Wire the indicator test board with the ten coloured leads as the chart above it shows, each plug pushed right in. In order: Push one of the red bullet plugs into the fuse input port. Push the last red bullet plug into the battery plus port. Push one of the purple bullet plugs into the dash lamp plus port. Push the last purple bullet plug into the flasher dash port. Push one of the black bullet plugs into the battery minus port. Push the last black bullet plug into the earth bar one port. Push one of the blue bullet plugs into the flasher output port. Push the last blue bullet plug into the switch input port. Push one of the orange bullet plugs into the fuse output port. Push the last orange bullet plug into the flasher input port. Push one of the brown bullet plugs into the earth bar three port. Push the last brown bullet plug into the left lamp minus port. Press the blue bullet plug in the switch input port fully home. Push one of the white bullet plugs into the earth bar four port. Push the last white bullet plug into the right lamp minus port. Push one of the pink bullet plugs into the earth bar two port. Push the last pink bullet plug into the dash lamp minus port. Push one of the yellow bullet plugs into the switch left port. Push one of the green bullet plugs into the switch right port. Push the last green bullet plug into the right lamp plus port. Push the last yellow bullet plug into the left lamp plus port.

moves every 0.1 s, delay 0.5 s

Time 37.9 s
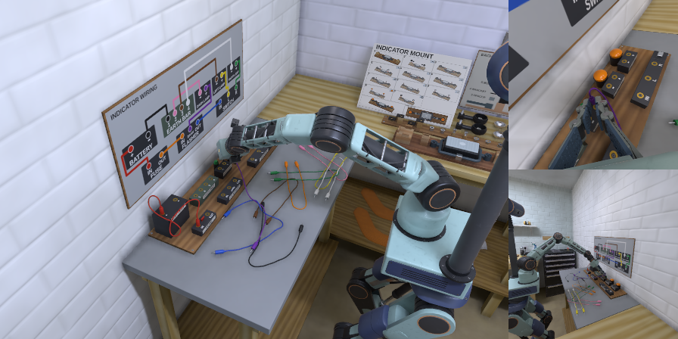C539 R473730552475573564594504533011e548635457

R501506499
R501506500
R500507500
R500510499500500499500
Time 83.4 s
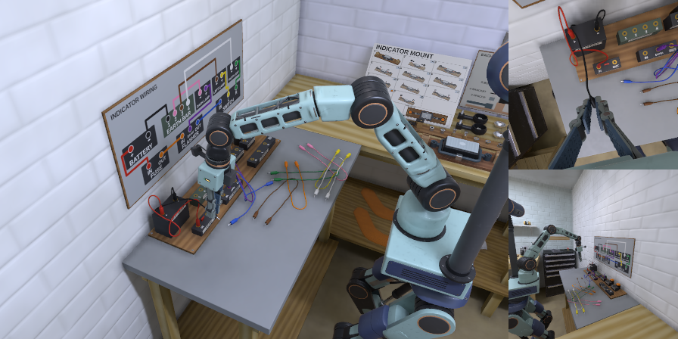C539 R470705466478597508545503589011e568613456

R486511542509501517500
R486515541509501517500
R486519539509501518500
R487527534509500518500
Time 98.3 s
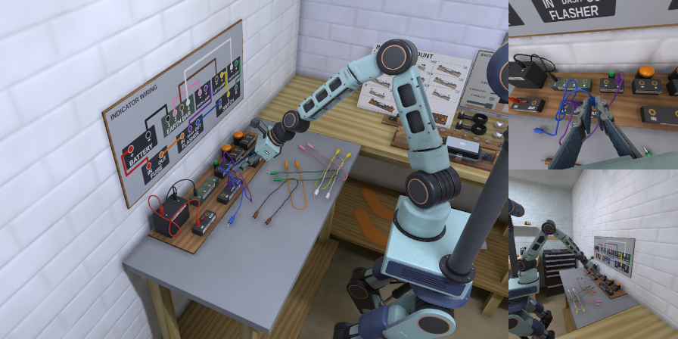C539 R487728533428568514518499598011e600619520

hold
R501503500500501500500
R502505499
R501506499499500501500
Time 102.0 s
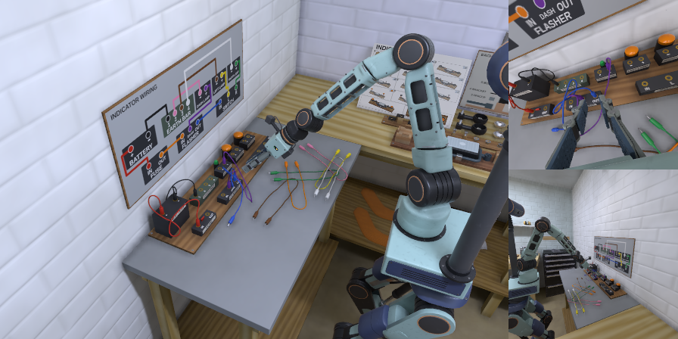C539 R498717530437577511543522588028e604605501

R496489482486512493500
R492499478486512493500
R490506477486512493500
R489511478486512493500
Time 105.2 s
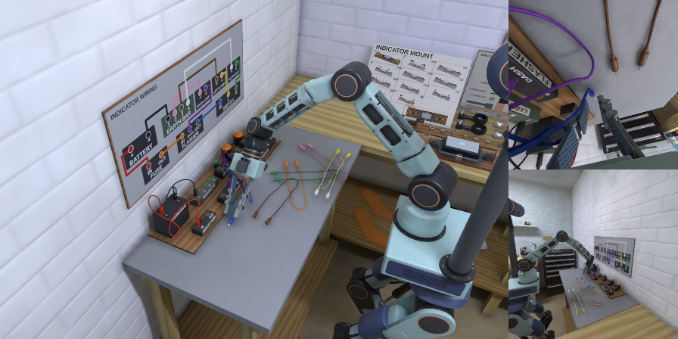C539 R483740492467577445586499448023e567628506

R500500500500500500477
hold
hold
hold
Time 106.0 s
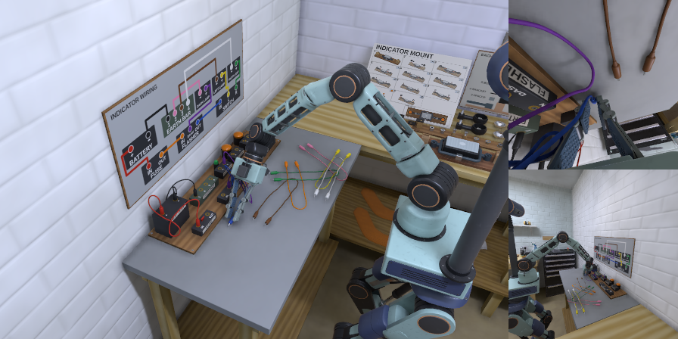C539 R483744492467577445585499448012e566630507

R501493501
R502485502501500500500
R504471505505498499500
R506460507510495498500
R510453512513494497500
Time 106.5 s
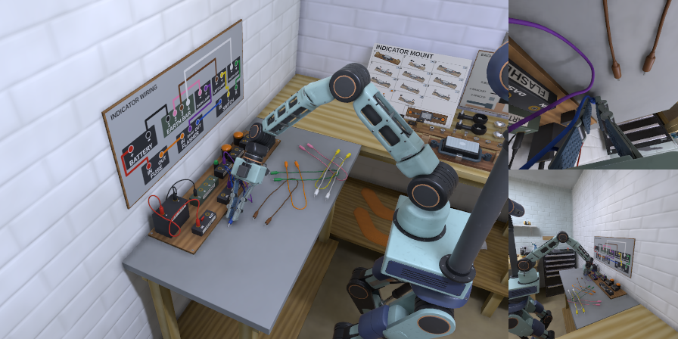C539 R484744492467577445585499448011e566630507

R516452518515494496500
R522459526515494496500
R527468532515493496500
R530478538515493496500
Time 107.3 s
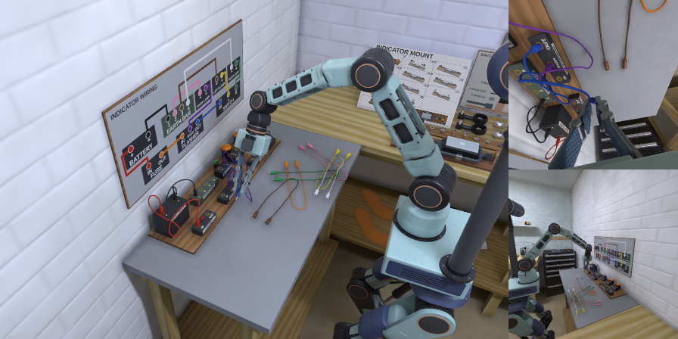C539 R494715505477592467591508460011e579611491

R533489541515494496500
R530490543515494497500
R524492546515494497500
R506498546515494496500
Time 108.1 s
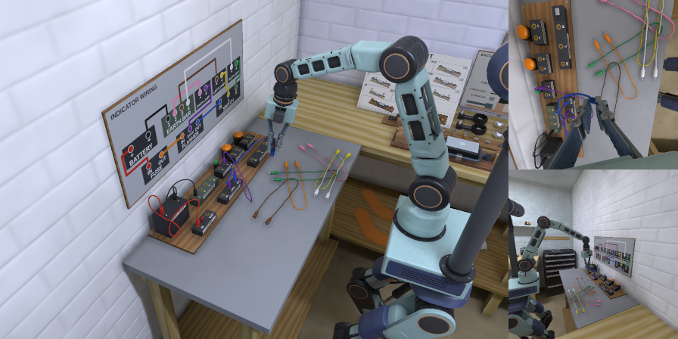C539 R520704542488599507598513483011e592603485

R465539515516494497500
R476542510516493498500
R487538504515493498500
R495527500510496499500
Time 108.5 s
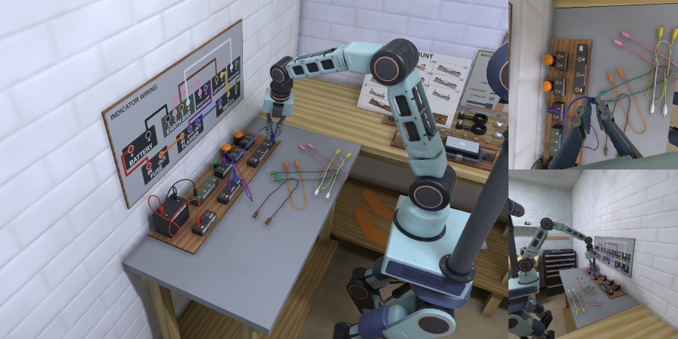C539 R509709557492596528599510495011e580609488

R497518499
R498509499
hold
hold
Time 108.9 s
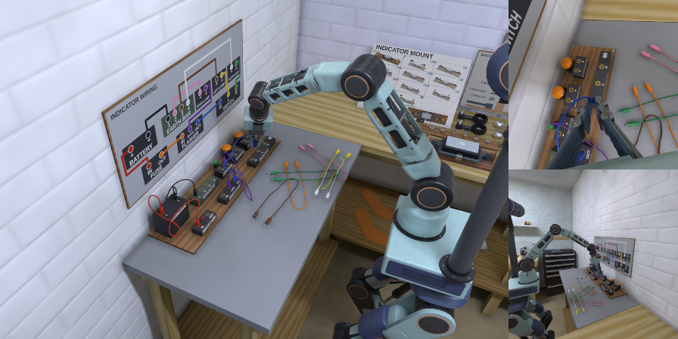C539 R499723562492589546600506505011e565619484

hold
R501502500
R501504499
R500506499
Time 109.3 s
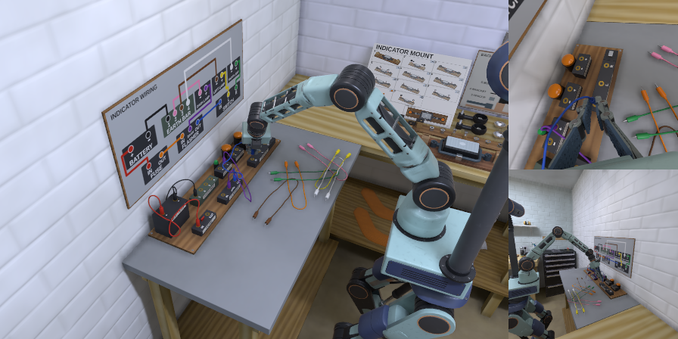C539 R498730562491586551600506507011e562621482

R500506499
R500506500
R500507500
R500511499499500500500
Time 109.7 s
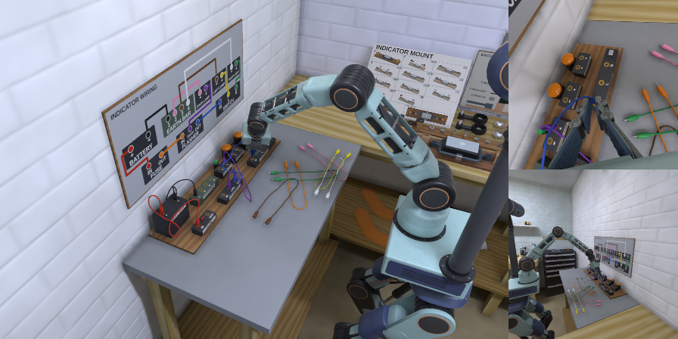C539 R498731562491586551600506507011e562621482

R500516498498500500500
R500519497497500500500
R499520496496500499500
R499520495
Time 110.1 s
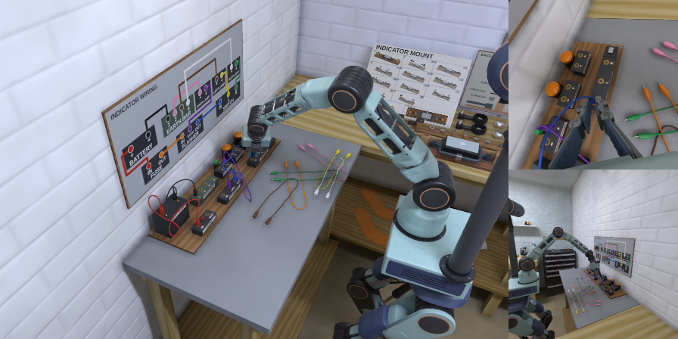C539 R498734561491586551600506507011e560622482

R499519496
R500510498497500499500
R500502500499500499500
R500500501
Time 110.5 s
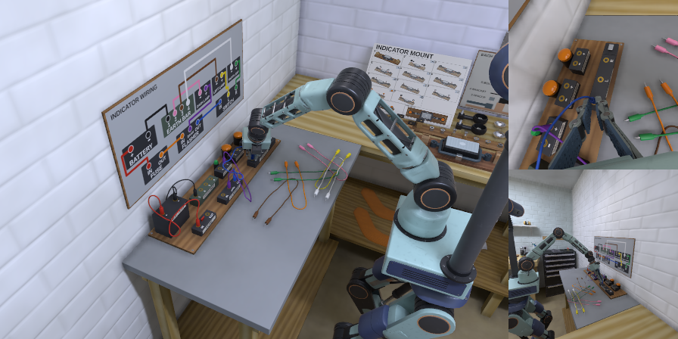C539 R498735561491586551600506507011e559624482

hold
R500500501500499501500
hold
R500500500500500500500
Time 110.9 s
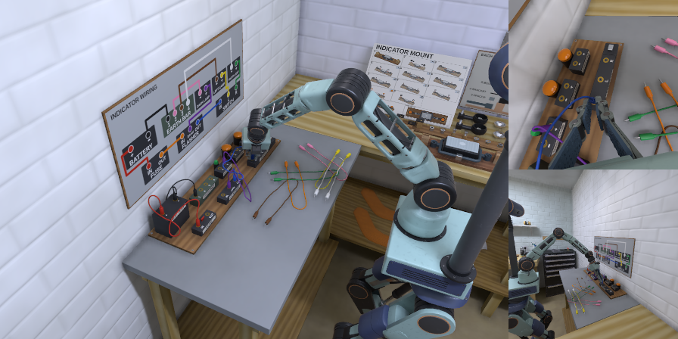C539 R498735561492586551600506507011e559623481

hold
hold
R500505499499500500500
R500511498498500499500
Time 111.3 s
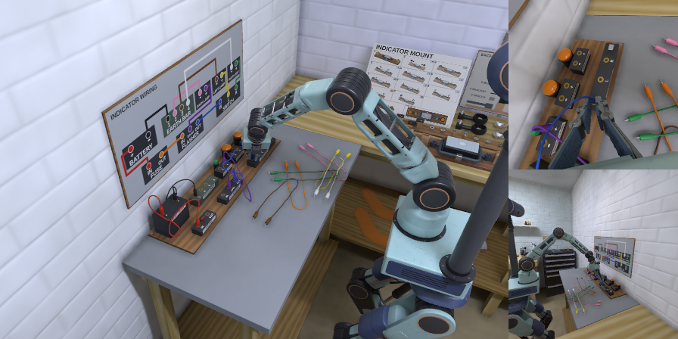C539 R498735561491586551600506508011e560623482

R499519496496500499500
R499525494495500499500
R499527494
R499525495
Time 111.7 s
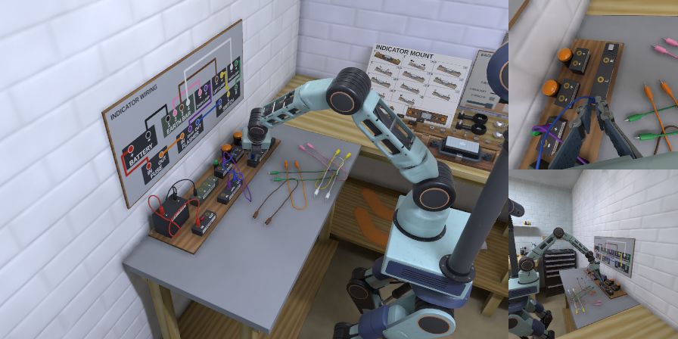C539 R498735561491586550600506507011e560623482

R500514498497500499500
R500504500499500499500
R500501501
R500501501499499500500
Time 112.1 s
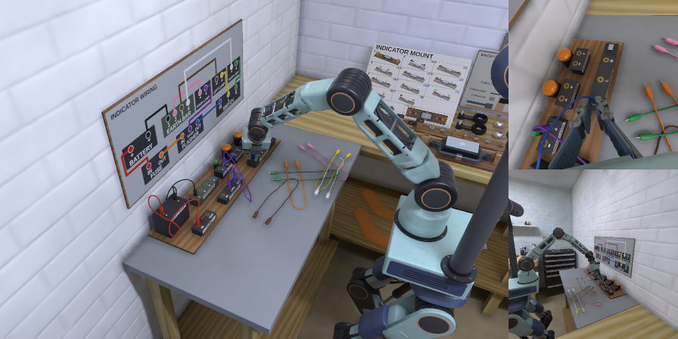C539 R498735561491586551600507507011e559624482

hold
hold
R500501501500501500510
R500500500500501500509
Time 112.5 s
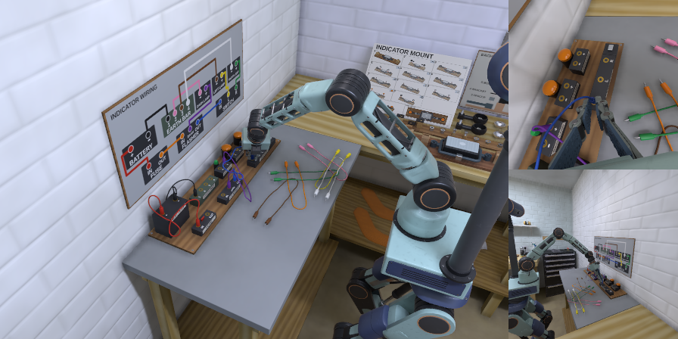C539 R498735561492586551600505507011e559624481

R500498499
R501495498
R501490495
R502484491500501501500
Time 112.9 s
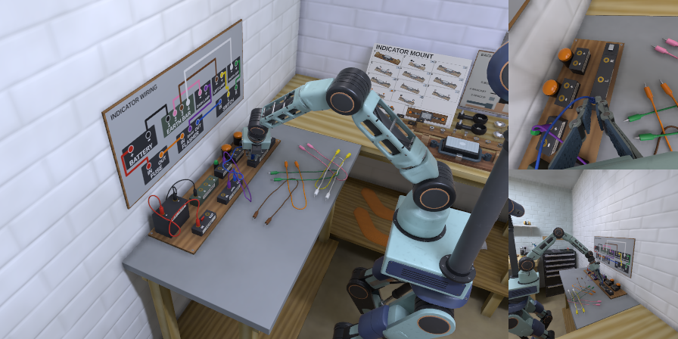C539 R498735561491586551600506507011e560623482

R501479489500506505500
R500482491499512509508
R500483493498515511500
R500482493498515512500
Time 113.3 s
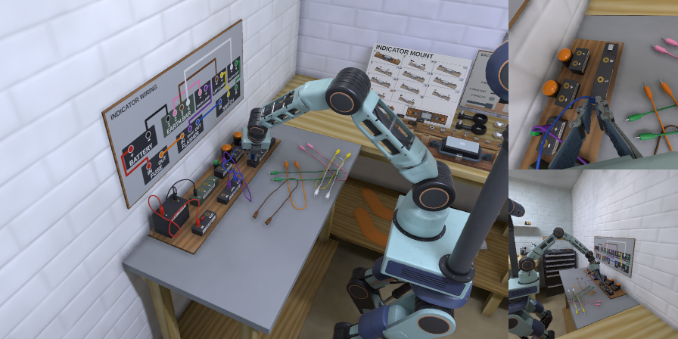C539 R498734561492586551600506507013e560622481

R501481494498515512500e512489493
R500481494498515512500e511490494
R500481496498516512500
R500481496498516512500
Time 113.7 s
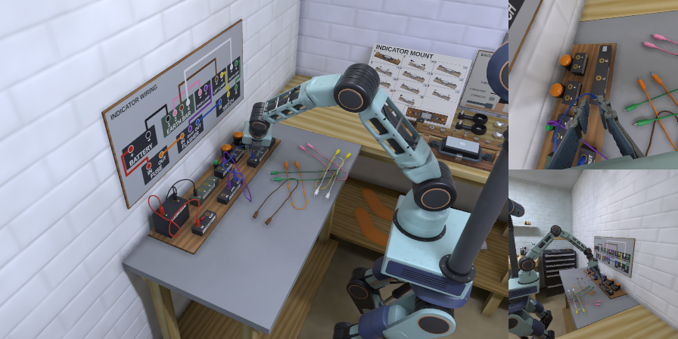C539 R499724556488585551597520489028e564617476

R500480496498515511500
R500480497498515511500
R501480497498516512500
R503481497499515512500
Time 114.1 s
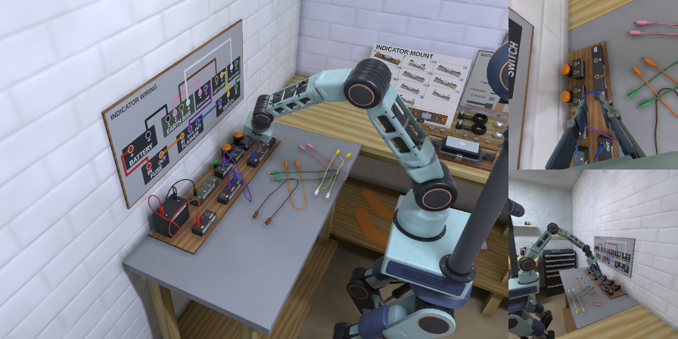C539 R499717554485585551589534469028e569613473

R507482499499515512500
R512485500498516512500
R516492502498516512500
R518498504498515512500
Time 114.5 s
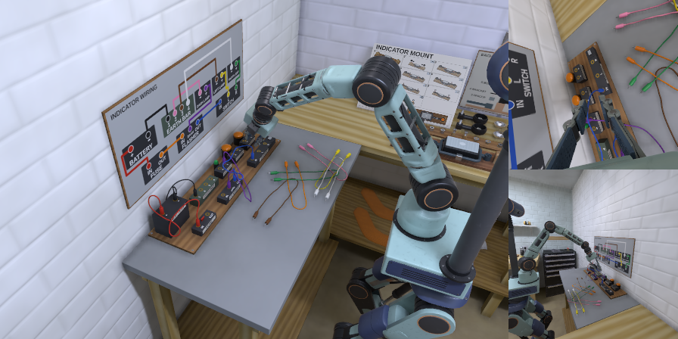C539 R499709553483584552572547449028e573610469

R518504504499515511500
R517507505499516511500
R516509504498515512500
R517509504498515512500
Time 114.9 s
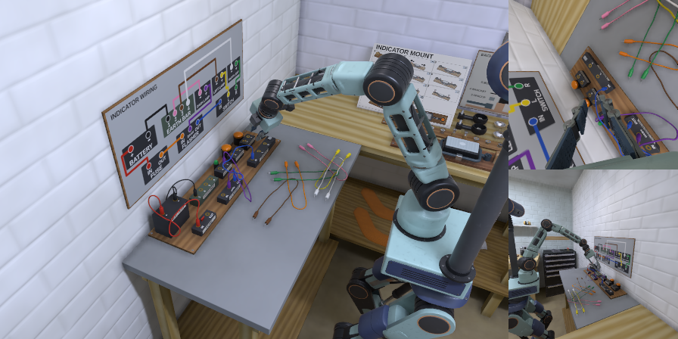C539 R505702553479581554545557432028e578606465

R517510505498516512500
R515511504499515511500
R515512504499515511500e491506487
R515511503498515512500e489507486
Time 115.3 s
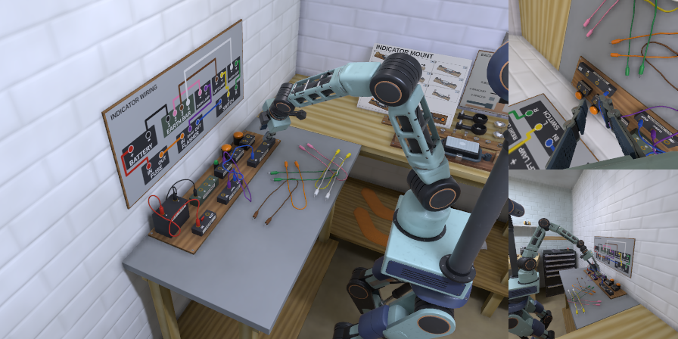C539 R512705555478579557518560422028e580605462

R514512503498515512500e488508488
R515513504498516512500e489508490
R515513504498515511500e490508493
R515513504498515511500
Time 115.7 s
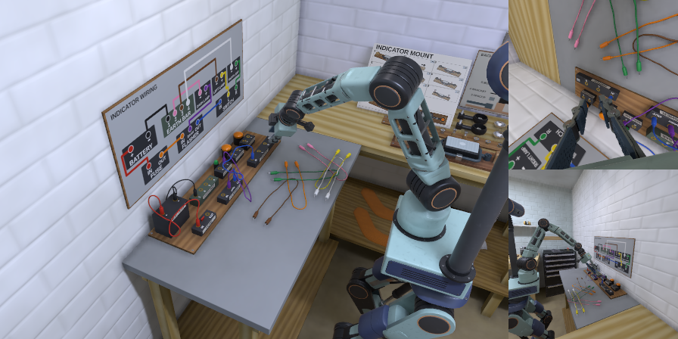C539 R519710557478577559492559420028e578606458

R514513503498515512500
R514514503498515512500
R514514504499516512500
R513515503498516512500
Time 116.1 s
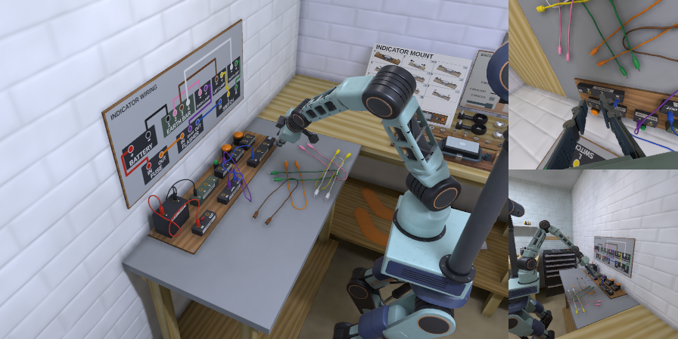C539 R526716559478575562461552424028e574610454

R513515503498515511500e497501511
R513515503498515511500
R513517503498516512500
R512518503498516512500e505496528
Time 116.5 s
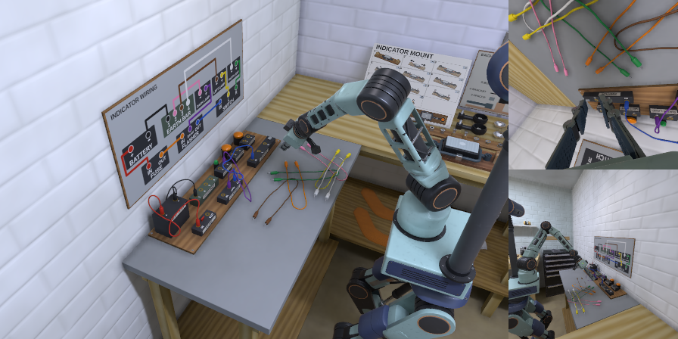C539 R532722560480573565435540435028e571611455

R511518503498515512500e505497530
R510518502498515512500e505499529
R507516501498515512500e505500527
R506513501498515511500e505500525
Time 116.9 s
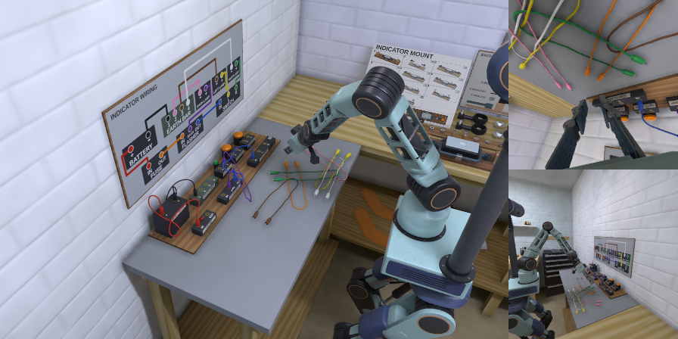C539 R537728561482572567419528449028e571611461

R504509501498512509500e504500520
R502506500498508507500
R501503500499504504500
hold
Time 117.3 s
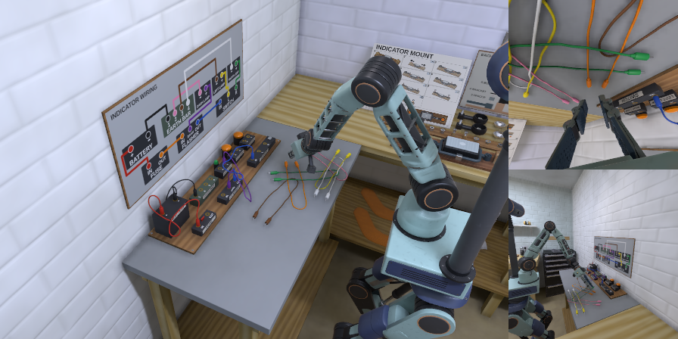C539 R541736563486571569404508472028e572611473

hold
R500508499500499500495e499503509
R500516499500498499500e498506518
R501518500e497507519
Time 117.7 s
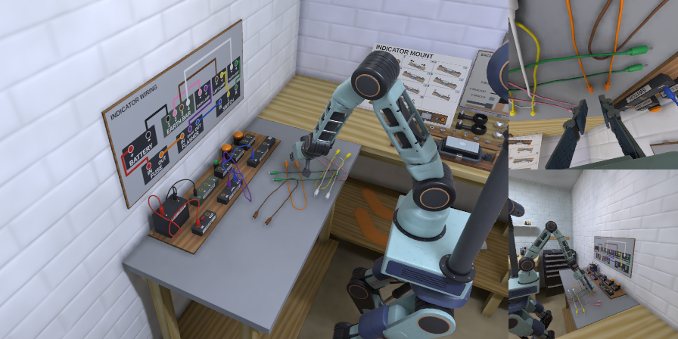C539 R542738563487571570402499482028e573611479

R501514500499499500500e497507515
R500509500e499504511
R500506500e500503508
Re501502505
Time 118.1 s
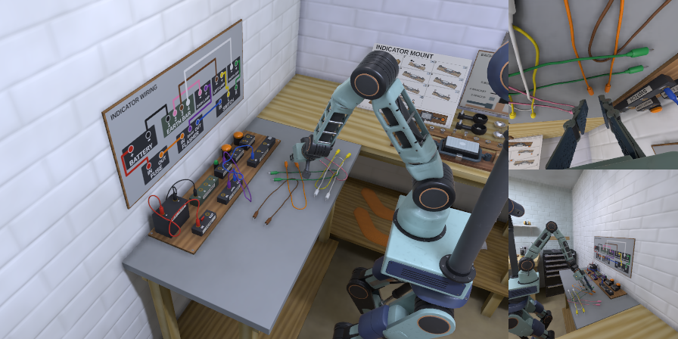C539 R542741562487571569402500481023e573612483

hold
hold
R500501500500500500477
hold
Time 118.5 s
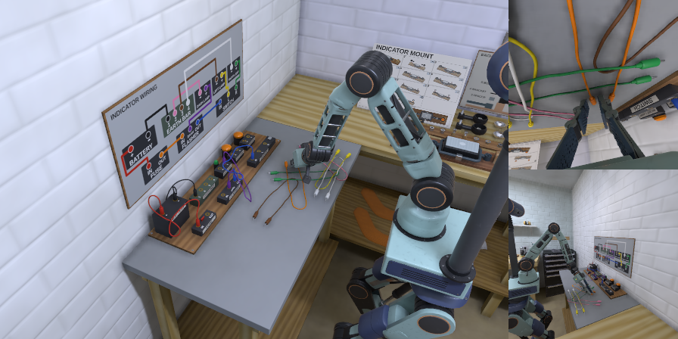C539 R542745562486571569402500480023e572614488

hold
hold
hold
hold
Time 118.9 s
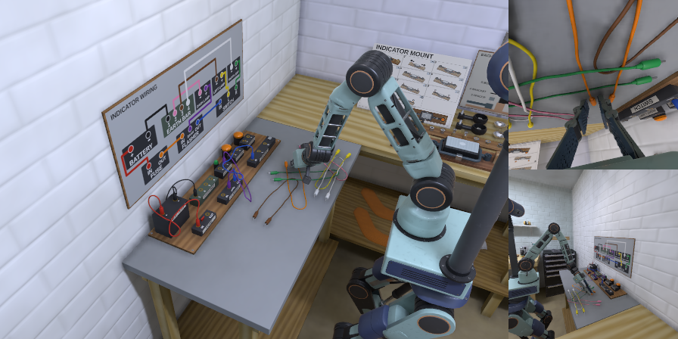C539 R542745562485571569402499480018e572614488

hold
hold
R501494500e506496500
R500486499500500499500e513490498
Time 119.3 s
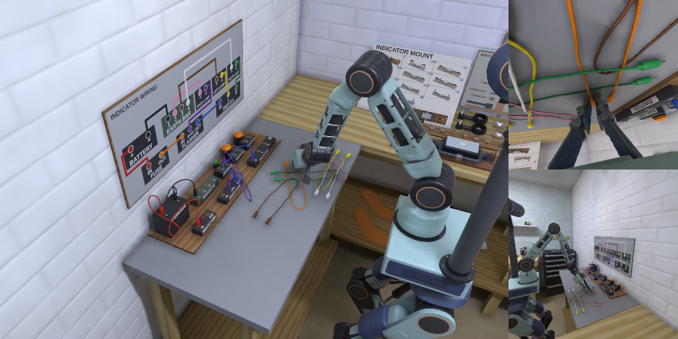C539 R542746562486571569402499480011e572614488

R499472496502499496500e517484485
R498460493505497493500
R497452490506497491500
R497450488507497489500
R497449484507496488500
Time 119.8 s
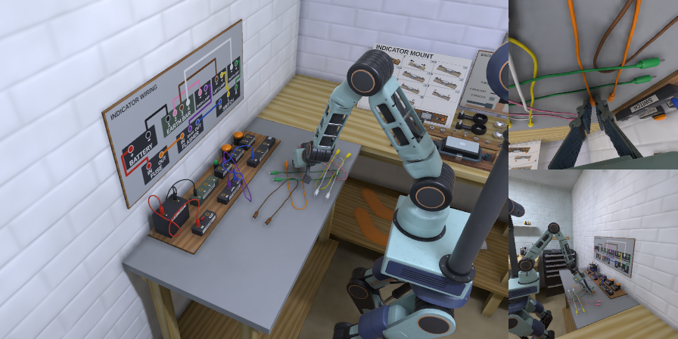C539 R542743562486571569402500480011e575612488

R498450480507496488500
R499452478507497488500
R498452477507497488500
R498452477507496488500
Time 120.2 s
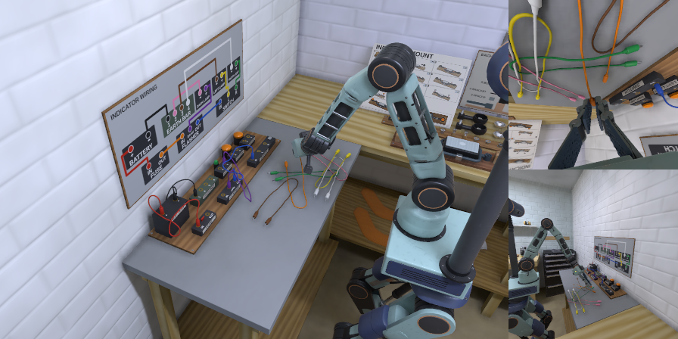C539 R542723558491566574404514476011e585604476

R498451478507496488500
R497452477507497489500
R495453476508497489500
R494452475508496488500
